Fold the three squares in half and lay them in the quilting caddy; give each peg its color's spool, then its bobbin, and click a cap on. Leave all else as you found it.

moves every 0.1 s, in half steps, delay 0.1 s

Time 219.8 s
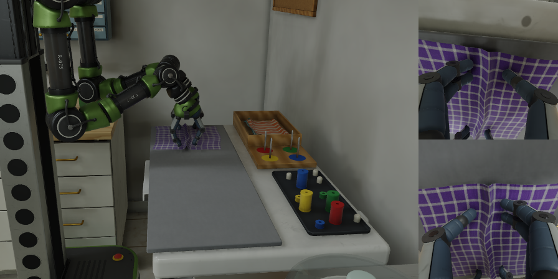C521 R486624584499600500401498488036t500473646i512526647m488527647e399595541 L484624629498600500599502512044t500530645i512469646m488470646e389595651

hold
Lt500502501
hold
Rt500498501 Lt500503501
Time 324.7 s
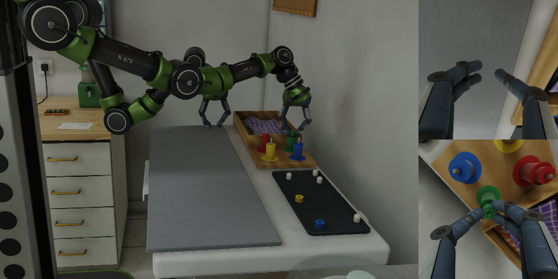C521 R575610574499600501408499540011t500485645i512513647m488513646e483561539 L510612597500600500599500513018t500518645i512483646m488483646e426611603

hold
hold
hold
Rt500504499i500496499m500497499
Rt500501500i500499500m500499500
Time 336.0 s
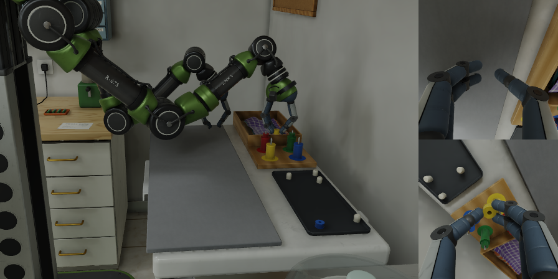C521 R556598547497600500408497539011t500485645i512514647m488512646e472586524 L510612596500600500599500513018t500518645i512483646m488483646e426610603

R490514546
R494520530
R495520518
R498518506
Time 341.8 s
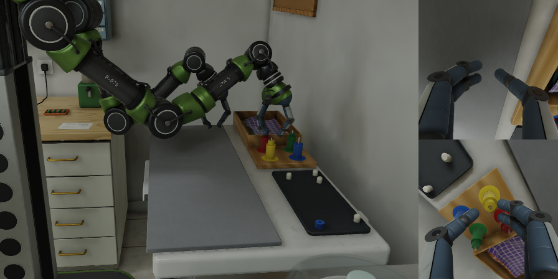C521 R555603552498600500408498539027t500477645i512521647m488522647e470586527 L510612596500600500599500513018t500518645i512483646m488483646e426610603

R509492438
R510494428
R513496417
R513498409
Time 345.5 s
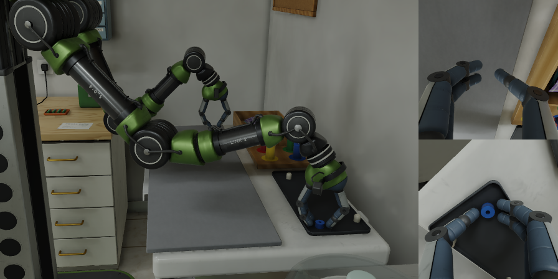C521 R571626460500600500408500539025t500478646i512521647m488520647e472590484 L509611596500600500599500513018t500518645i512483646m488483646e426610603

R498502500t500505500i500494500m500495500
Rt500505500i500493499m500495500
Rt500505500i500493499m500495500
Rt500505500i500492499m500495500
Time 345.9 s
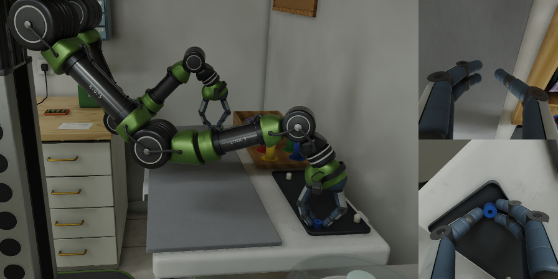C521 R571626461500600500408500539015t500485645i512519647m488515647e472590484 L509611596500600500599500513018t500518645i512483646m488483646e426610603

Rt500501500m500498500
Rt500501499i500497499
Rt500505498i500495498m500496498
Rt500508496i500493497m500494497
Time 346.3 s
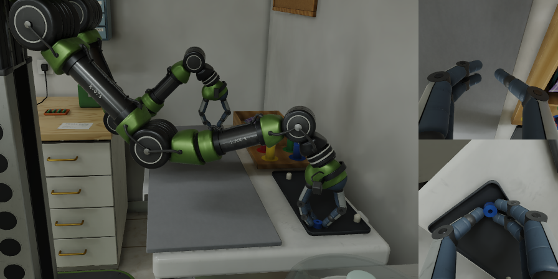C521 R571626460500600500408499539013t500485646i512518648m488513647e472590484 L509611596500600500599500513018t500518645i512483646m488483646e426610603

Rt500509496i500491497m500493497
Rt500508497
hold
Ri500491497
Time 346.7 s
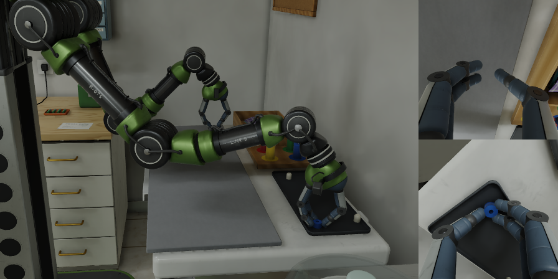C521 R571626460500600500408500539011t500488644i512518647m488513646e472590484 L510611596500600500599500513018t500518645i512483646m488483646e426610603

hold
hold
R498498500
R498494500
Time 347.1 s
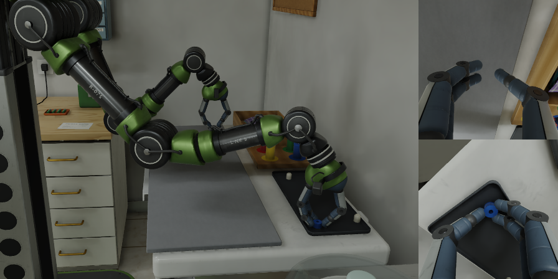C521 R571626460500600500408500539010t500488645i512518647m488512646e472590484 L510611596500600500599500513018t500518645i512483646m488483646e426610603

R498488500
R498480502
R498474502
R498470502
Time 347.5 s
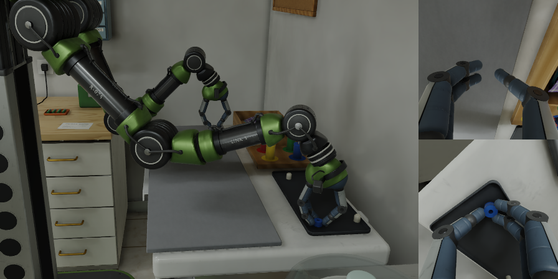C521 R571625460500600501408500539010t500487645i512517647m488512646e472590484 L510612596500600500599500513018t500518645i512483646m488483646e426611603

R498472502
R498476502
hold
hold
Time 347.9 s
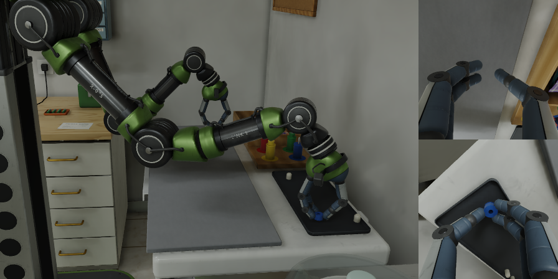C521 R571620460500600501408500539010t500487645i512517647m488512646e473589484 L510611596500600500599500513018t500518645i512483646m488483646e426610603

R498494500
R498496500
hold
hold
R498488502
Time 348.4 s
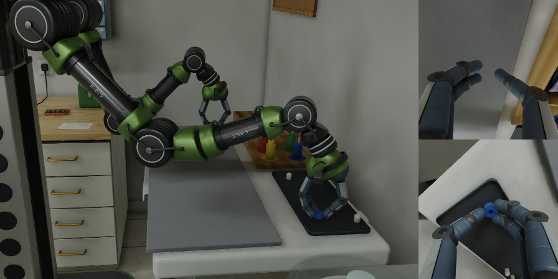C521 R571620460500600501408500539010t500487645i512517647m488512646e473589484 L510611596500600500599500513018t500518645i512483646m488483646e426610603

R498478502
R498464506
R497458512
R499452524
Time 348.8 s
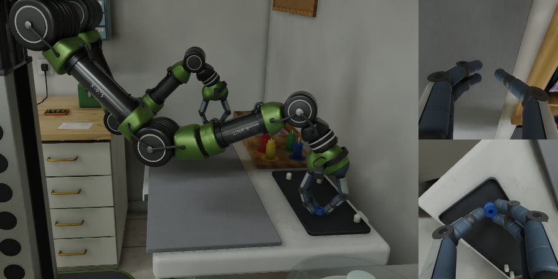C521 R571617461500600501408500539010t500487645i512517647m488512646e474588484 L510611596500600500599500513018t500518645i512483646m488483646e426610603

R500448536
R503446550
R503446560
R504450570502500502500
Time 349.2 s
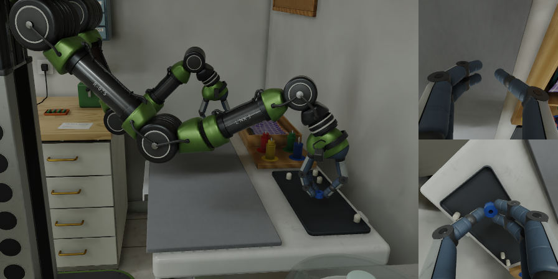C521 R571608467500600500408500539010t500487645i512517647m488512646e476586486 L510612596500600500599500513018t500518645i512483646m488483646e426610603

R504458580
R503468586
R505476592
R505482598
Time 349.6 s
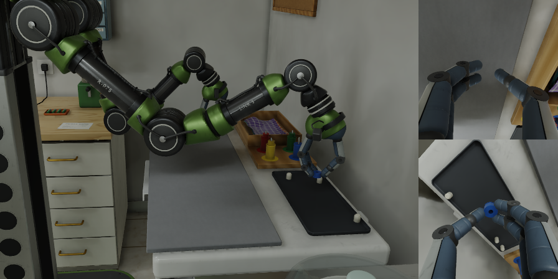C521 R572602480499600501408499539010t500487645i512517647m488512646e479584491 L510612596500600500599500513018t500518645i512483646m488483646e426610603

R507484601
R506486604
R506488606
R506488610
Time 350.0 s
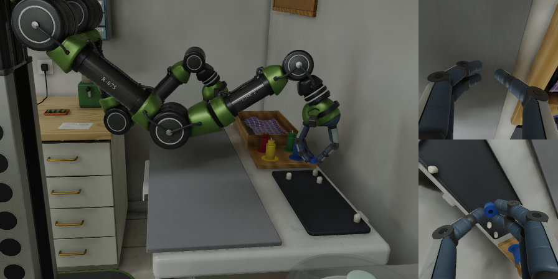C521 R573600497499600501408499539010t500487645i512517647m488512646e480583499 L510612596500600500599500513018t500518645i512483646m488483646e426610603

R506490612
R506492612502500500500
R506492610
R506492608
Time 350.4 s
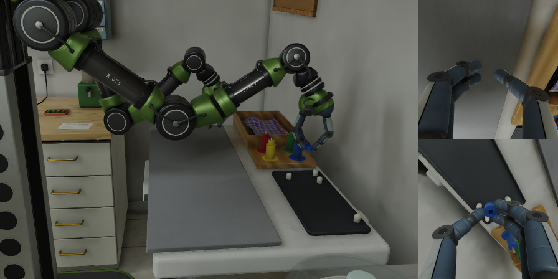C521 R575598515499600502408498539010t500487645i512517647m488512646e482580508 L510612596500600500599500513018t500518645i512483646m488483646e426611603

R504494606
R505496602
R505496596
R505498590502500502500
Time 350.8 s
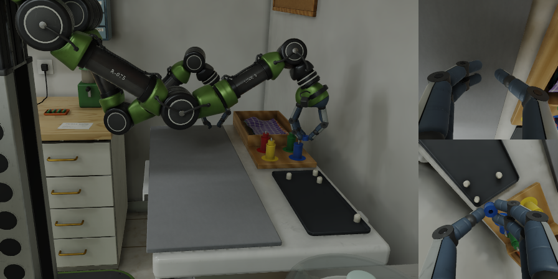C521 R576598533499600502408498539010t500487645i512517647m488512646e483576517 L510612596500600500599500513018t500518645i512483646m488483646e426611603

R505500586
R504502580
R502504574
R503506560
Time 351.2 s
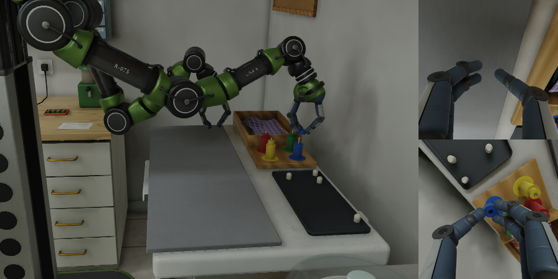C521 R577598547498600503408497539010t500487645i512517647m488512646e485570524 L510612596500600500599500513018t500518645i512483646m488483646e426611603

R501510550
R500514538
R499518526
R499520514
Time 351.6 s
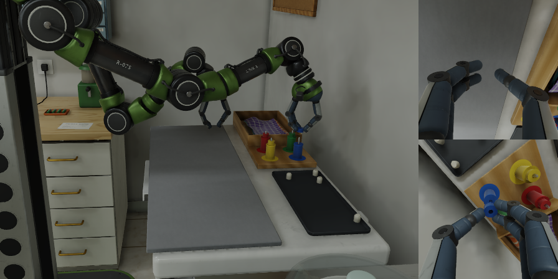C521 R578600556498600503408497539010t500487645i512517647m488512646e485566529 L510612596500600500599500513018t500518645i512483646m488483646e426611603

R498518506
R498512502
R498508500
hold
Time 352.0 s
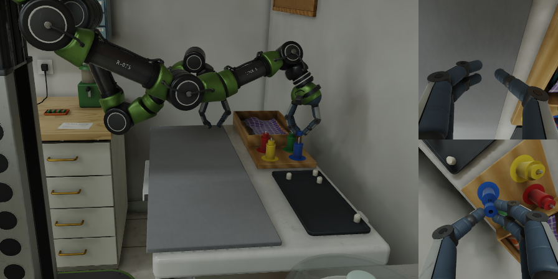C521 R578603557498600503408497539010t500487645i512517647m488512646e485566530 L510612596500600500599500513018t500518645i512483646m488483646e426611603

hold
hold
R496498498
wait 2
R498500498
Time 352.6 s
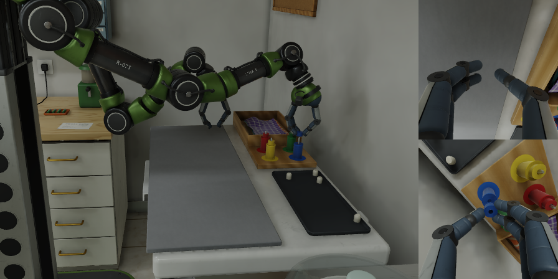C521 R578604557498600503408497539010t500487645i512517647m488512646e485567530 L510612596500600500599500513018t500518645i512483646m488483646e426611603

R498502498498500502500
hold
R496504498
R496504500
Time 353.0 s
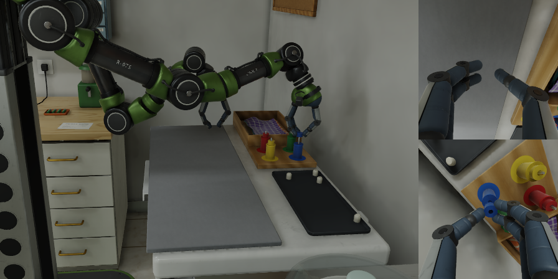C521 R578604557497600502408496539010t500487645i512517647m488512646e485566530 L510612596500600500599500513018t500518645i512483646m488483646e426611603

R496506500
R498508500t500507498i500492498m500493497
R498512498
R498516498
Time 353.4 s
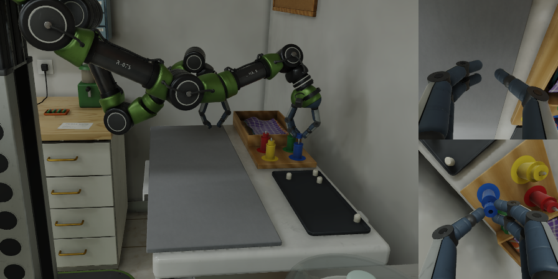C521 R578605557497600502408496539010t500487645i512517647m488512646e485566530 L510612596500600500599500513018t500518645i512483646m488483646e426611603

R496520498
R496522500
R498520500
R498512498
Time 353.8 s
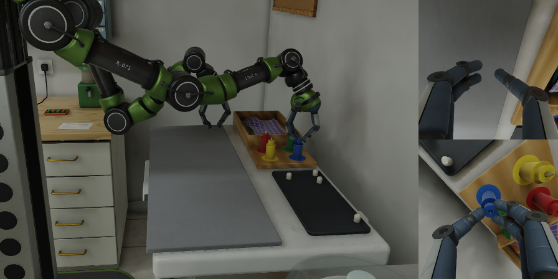C521 R578609557497600502408496539010t500487645i512517647m488512646e484567530 L510612596500600500599500513018t500518645i512483646m488483646e426611603

hold
hold
hold
hold
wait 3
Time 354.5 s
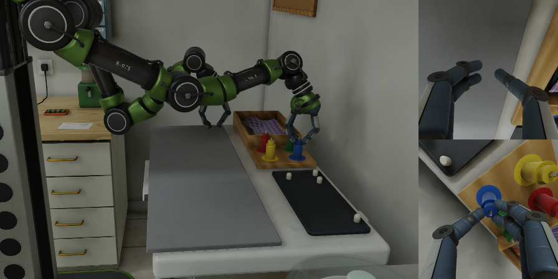C521 R578610557497600502408496539010t500487645i512517647m488512646e484567530 L510612596500600500599500513018t500518645i512483646m488483646e426611603

Rt500504499i500496499m500497499
Rt500501500i500499500m500499500
R496498496t500498500i500502500m500502500
Rt500497500i500503500m500503500
hold
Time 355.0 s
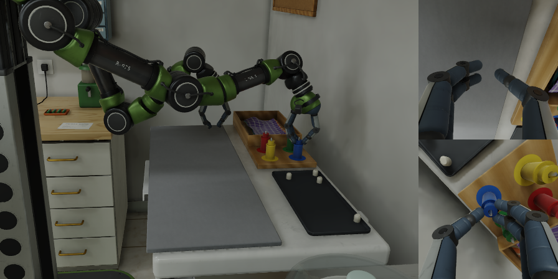C521 R578610557497600502408496539014t500485646i512518647m488514646e484568530 L510612596500600500599500513018t500518645i512483646m488483646e426611603

R498498498
Rt500497500i500502500m500503500
Ri500500499
hold
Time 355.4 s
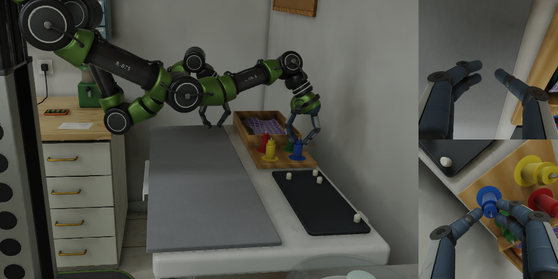C521 R578610557497600502408496539019t500483646i512520647m488517646e484568530 L510612596500600500599500513018t500518645i512483646m488483646e426611603

hold
Rt500497500i500501500m500502500
Rm500502500
Rm500502500
Rm500502500
Rt500499500
hold
R498494500
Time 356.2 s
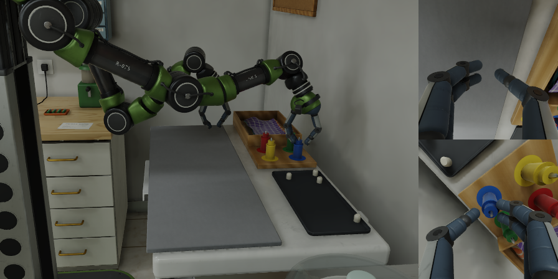C521 R578610557497600502408496539025t500478646i512521646m488521646e484568530 L510612596500600500599500513018t500518645i512483646m488483646e426611603

R496486500
R496476500
R496468498
R498466498
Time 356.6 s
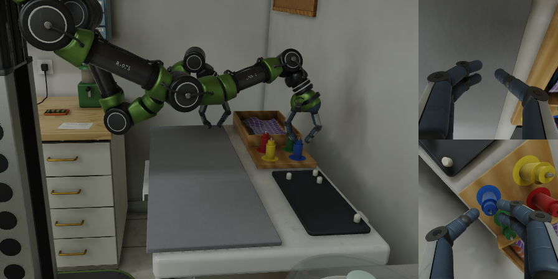C521 R578608557497600502408496539026t500478646i512521646m488521646e484567530 L510612596500600500599500513018t500518645i512483646m488483646e426611603

R498468498
R498476498
hold
hold
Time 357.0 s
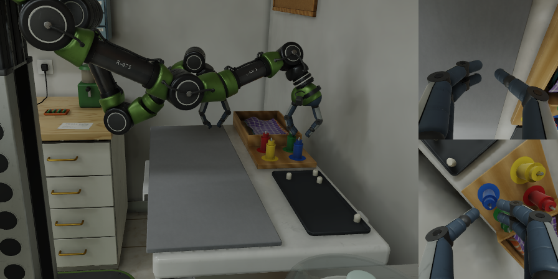C521 R578603557497600502408496539026t500478646i512521646m488521646e485566530 L510612596500600500599500513018t500518645i512483646m488483646e426611603

hold
hold
R491496485t500501499m500499500
R484492467m500500501
R475492445500500498500t500505499i500498500m500497500
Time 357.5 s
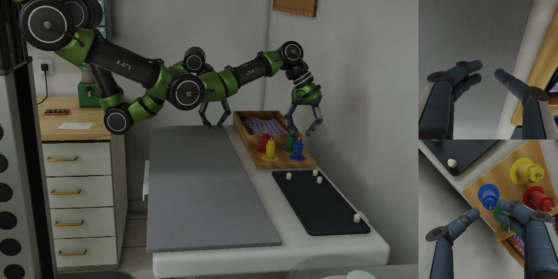C521 R577603556497600502408496539025t500478645i512521646m488521646e485566530 L510612596500600500599500513018t500518645i512483646m488483646e426611603

R468494428t500501500m500498500
R463502414498500498500t500502500m500497499
R459510406498500498500t500499501m500499500
R459526406t500502500i500498500m500497500
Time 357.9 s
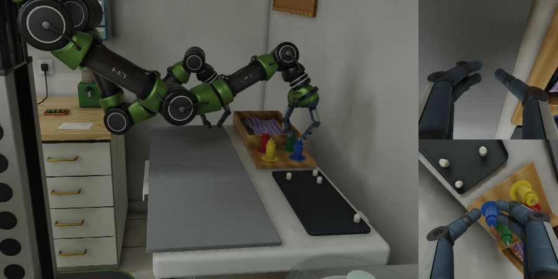C521 R572602544498600501408498539021t500481645i512519646m488519646e481575524 L510612596500600500599500513018t500518645i512483646m488483646e426611603

R461542412498500498500t500500501i500499500m500500501
R468560428m500501500
R475568443t500499500i500501500m500501500
R482566463
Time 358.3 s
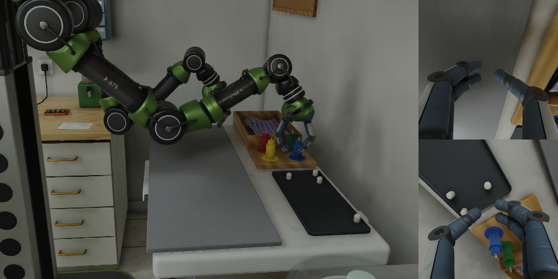C521 R567610530499600501408499539020t500481646i512518646m488518647e474586516 L510611596500600500599500513018t500518645i512483646m488483646e426611603

R487556475498500498500
R493540488
R496526496
R498512500
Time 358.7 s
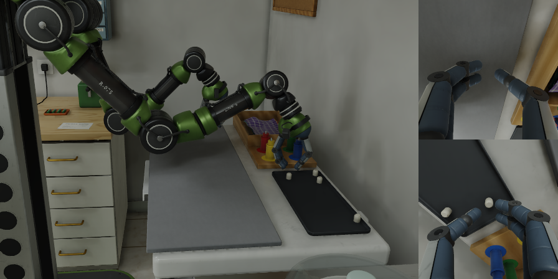C521 R565619526500600500408500539021t500480645i512519646m488518647e470592513 L510612596500600500599500513018t500518645i512483646m488483646e426611603

hold
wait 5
R498498502
hold
hold
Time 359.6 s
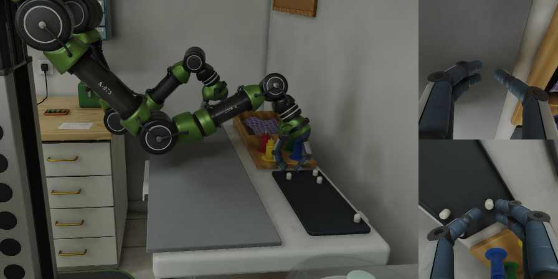C521 R565620526500600500408500539021t500480645i512519646m488518647e469592513 L510612596500600500599500513018t500518645i512483646m488483646e426611603

R498504500
R498512498
R498518498
R498520500
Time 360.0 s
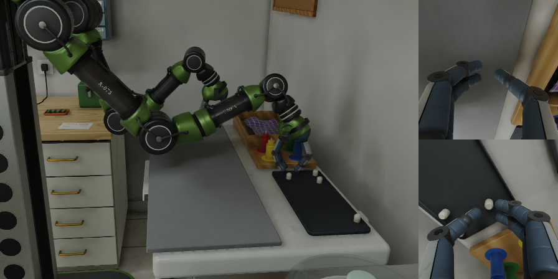C521 R565621526500600500408500539021t500480645i512519646m488518647e469592513 L510612596500600500599500513018t500518645i512483646m488483646e426610603

R498518500
R498516500
R498512500
R498508500
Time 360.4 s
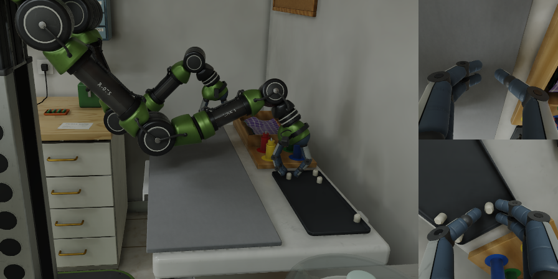C521 R565624526500600500408500539021t500480645i512519646m488518647e468593513 L510612596500600500599500513018t500518645i512483646m488483646e426610603

hold
hold
hold
Rt500505500i500496500m500495500
hold
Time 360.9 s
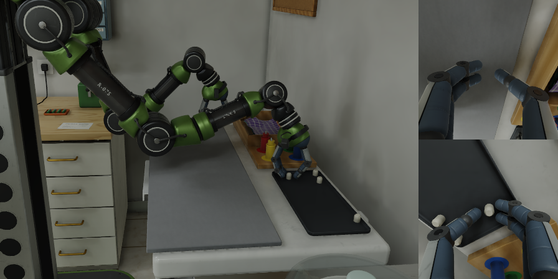C521 R565626526500600500408500539021t500481645i512519646m488518647e468593513 L510612596500600500599500513018t500518645i512483646m488483646e426610603

Ri500496500m500495500
Rt500505500i500496500m500494500
Rt500505500i500496500m500495500
Rt500505500i500496500m500494500
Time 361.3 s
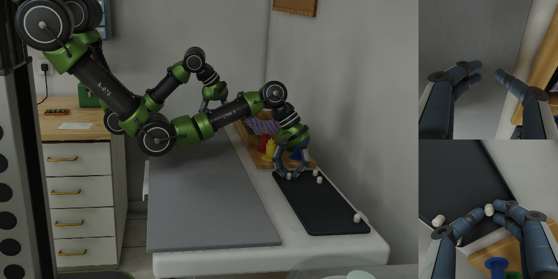C521 R565626526500600500408500539011t500486645i512515646m488513647e468593513 L510612596500600500599500513018t500518645i512483646m488483646e426610603

Rt500499500i500501500m500494500
Rt500499500m500494500
Rt500508496i500494497m500495497
Rt500516494i500488496m500491495
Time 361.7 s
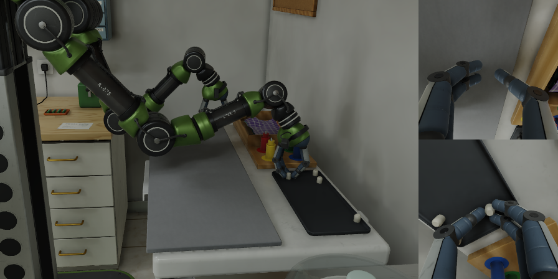C521 R565626526500600500408500539007t500487646i512514647m488508647e468593513 L510612596500600500599500513018t500518645i512483646m488483646e426610603

Rt500511495i500491497m500495496
Rt500510496i500489496m500495497
Rt500506498m500499500
Rt500505498
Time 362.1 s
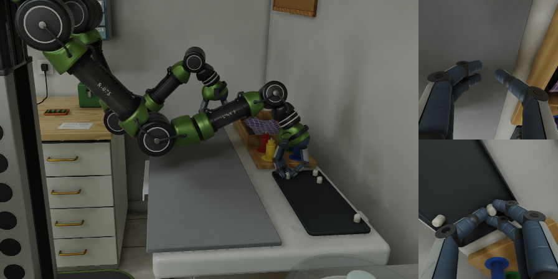C521 R565626526500600500408500539000t500492644i512515647m488502644e468593513 L510612596500600500599500513018t500518645i512483646m488483646e426610603

Rt500507497i500486495m500498499
Rt500510495i500485494m500496498
Rt500511495i500484494
R498496500
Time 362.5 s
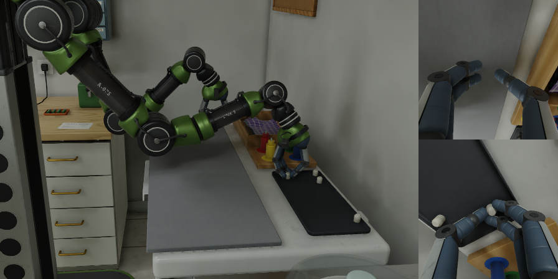C521 R565626526500600500408500539000t500492644i512514647m488501644e468593513 L510612596500600500599500513018t500518645i512483646m488483646e426610603

R498492500
R498486500
R498480500
R498476500
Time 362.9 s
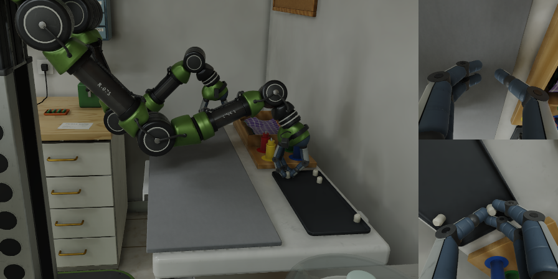C521 R565625526500600500408500539000t500492644i512514647m488500643e468593513 L510612596500600500599500513018t500518645i512483646m488483646e426610603

R498472500
R498474500500500502500i500483493
R498476500
hold
